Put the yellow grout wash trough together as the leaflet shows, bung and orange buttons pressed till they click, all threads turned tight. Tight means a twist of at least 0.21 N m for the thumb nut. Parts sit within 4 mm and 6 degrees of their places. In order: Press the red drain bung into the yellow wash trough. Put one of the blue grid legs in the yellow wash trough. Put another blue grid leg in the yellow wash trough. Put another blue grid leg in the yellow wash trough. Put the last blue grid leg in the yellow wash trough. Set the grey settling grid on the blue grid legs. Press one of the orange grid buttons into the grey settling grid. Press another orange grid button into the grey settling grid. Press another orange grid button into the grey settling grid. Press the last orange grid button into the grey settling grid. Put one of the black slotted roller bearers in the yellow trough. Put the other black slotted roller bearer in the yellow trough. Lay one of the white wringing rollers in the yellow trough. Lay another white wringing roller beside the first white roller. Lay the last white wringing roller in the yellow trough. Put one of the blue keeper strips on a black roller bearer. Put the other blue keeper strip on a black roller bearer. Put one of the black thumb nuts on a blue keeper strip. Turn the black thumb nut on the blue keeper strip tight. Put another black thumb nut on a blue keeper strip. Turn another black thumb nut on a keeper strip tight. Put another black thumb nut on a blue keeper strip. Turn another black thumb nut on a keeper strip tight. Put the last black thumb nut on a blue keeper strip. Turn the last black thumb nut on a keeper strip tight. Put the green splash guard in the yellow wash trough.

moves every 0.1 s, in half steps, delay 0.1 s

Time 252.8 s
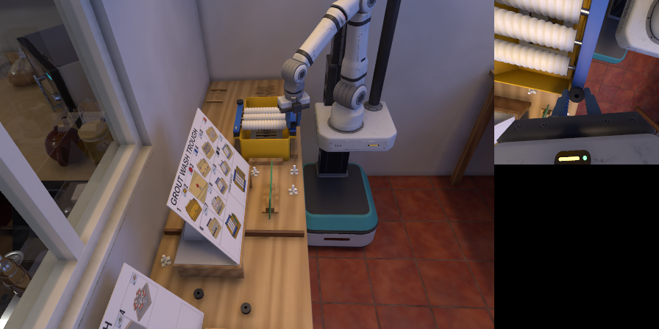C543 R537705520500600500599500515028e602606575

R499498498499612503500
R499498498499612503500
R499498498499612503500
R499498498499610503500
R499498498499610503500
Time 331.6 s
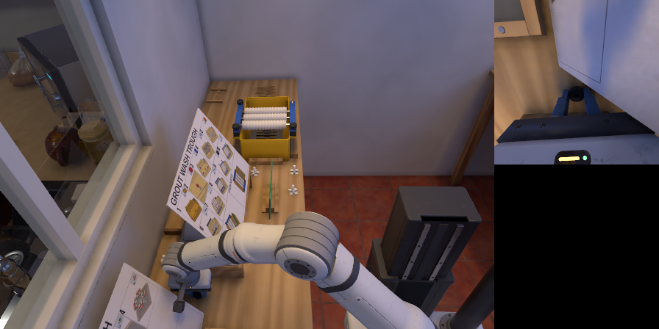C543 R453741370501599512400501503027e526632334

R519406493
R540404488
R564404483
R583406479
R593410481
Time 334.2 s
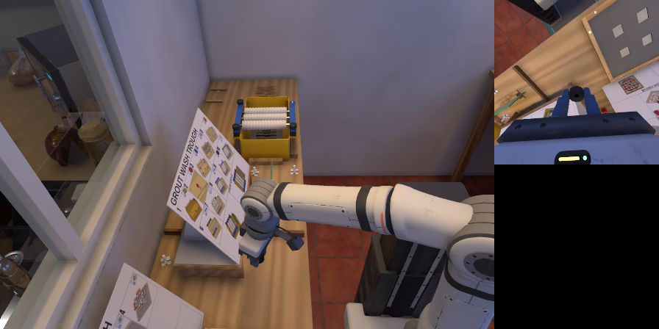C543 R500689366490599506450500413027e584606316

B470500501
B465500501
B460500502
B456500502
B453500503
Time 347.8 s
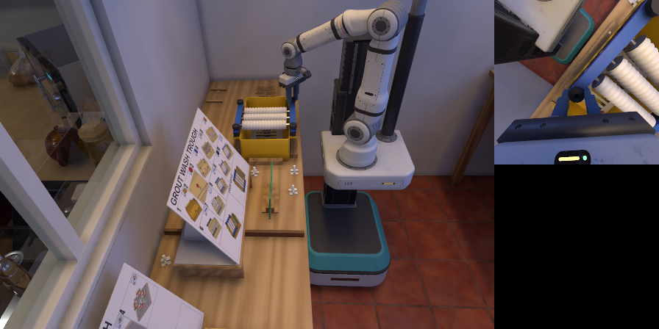C543 R540704566499600499417499444028e607606514

R498498501502612496500
R498498501501612497500
R498498501501612497500
R500498500501612497500
R500498500501612497500
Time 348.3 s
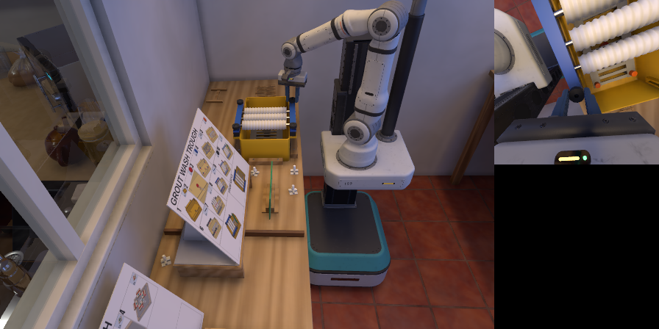C543 R540704566499600500410500543028e607606514

R500498500501612497500
R500498500502612499500
R500498500500612500500
R500498500500612500500
R500498500502604499500
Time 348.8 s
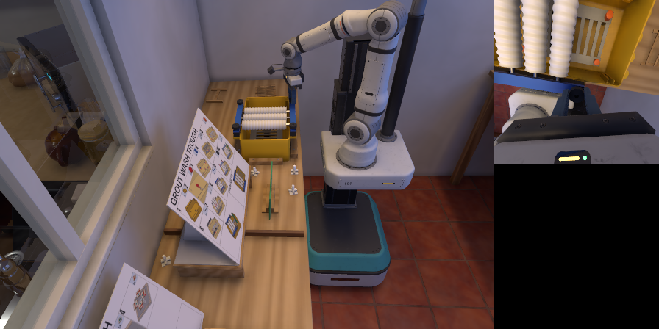C543 R540704566500600499491501600028e607606514

R500498500502566499500
R500498500502524499510
R500498500502504499506
hold
hold
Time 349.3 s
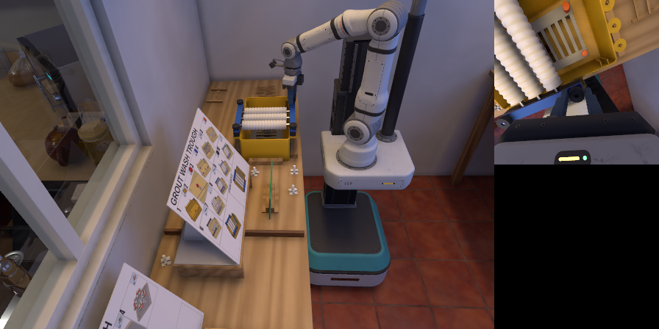C543 R540704566500600500540500591034e607606514

R500500500500492500500
R500500500500454500500
R500500500498416501500
R499500498497396499500
R500500500500392500500
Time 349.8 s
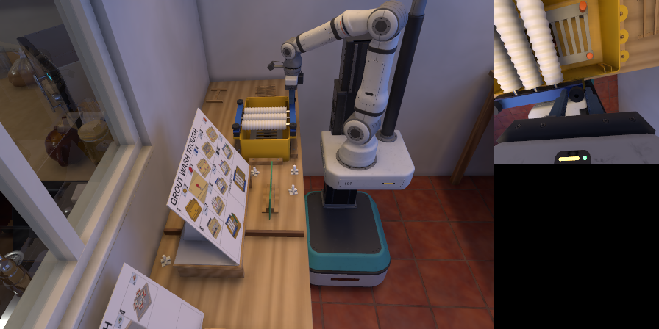C543 R540704566500600500509500600034e607606514

R500498500500392500500
R502498499498392501500
R500500500498392501500
R500500500498392501500
R500500500500392500500
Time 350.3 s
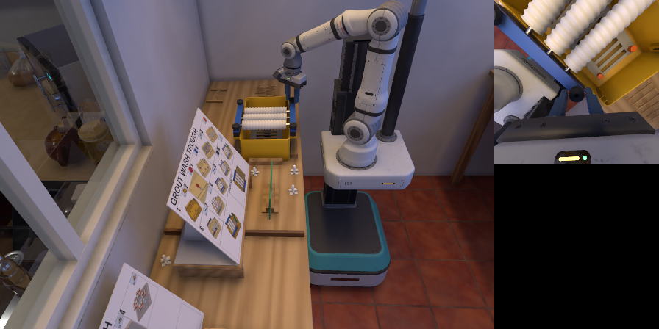C543 R540704566500600500421500561034e607606514

R500500500500392500500
R500500500498392501500
R500500500498392501500
R500500500500394500500
R500500500500392500500
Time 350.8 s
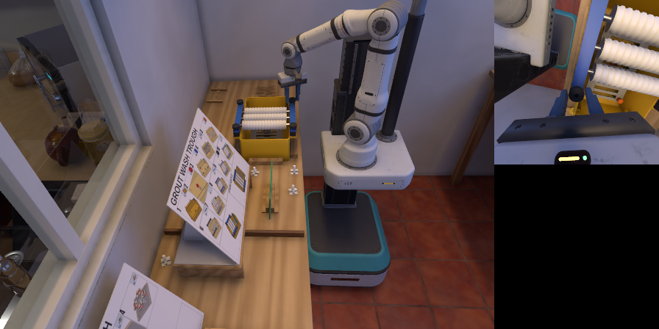C543 R540704566500600500410499457034e607606514

R500500500498392501500
R500500500498392501500
R500498500500392500500
R500498500500392500500
R500500500500392500500
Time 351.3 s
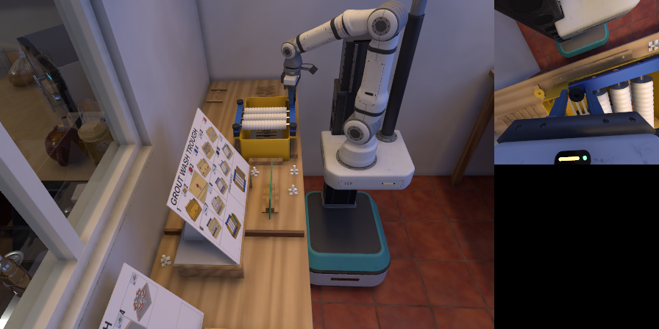C543 R540704566500600500478499402034e607606514

R500500500500392500500
R499500498498392501500
R500500500498394501500
R500500500500394500500
R500500500500392500500
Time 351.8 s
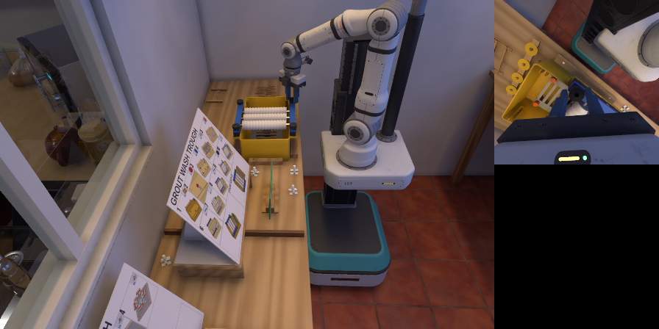C543 R540704566500600499571500429034e607606514

R500500500498392501500
R500500500498400501500
R500498500500436500500
hold
R500500500
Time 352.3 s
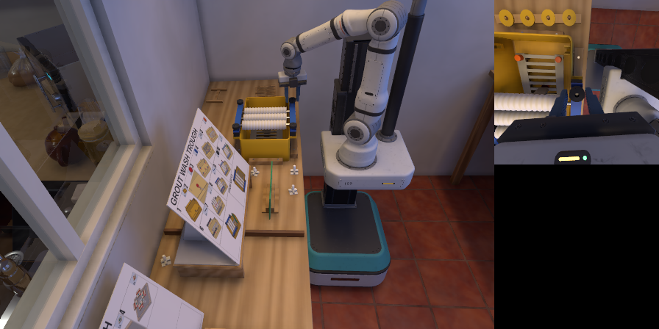C543 R540704566500600499600500508034e607606514

hold
R500500500500500500466
hold
hold
hold
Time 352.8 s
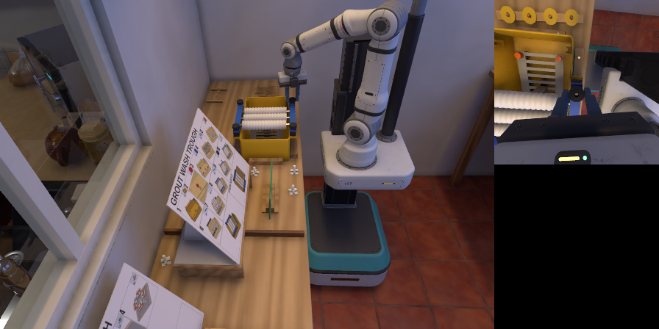C543 R540704566500600500600500510029e607606514

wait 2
R500500500500544500500
R500500500500590500500
R500500500502608499500
R500500500502608499500
R500500500502606499500
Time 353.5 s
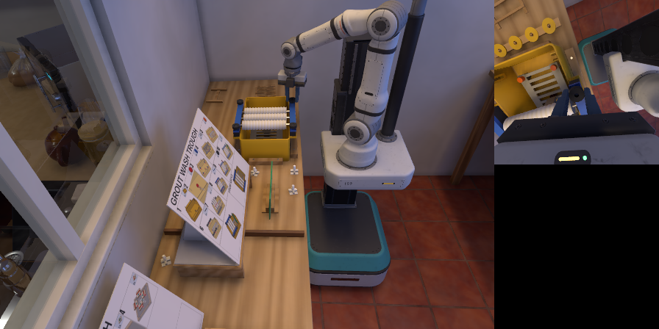C543 R540704566500600499587500450029e607606514

R500500500502606499500
R500500500502608499500
R500500500502608499500
R500500500502608499500
R500498500501608497500
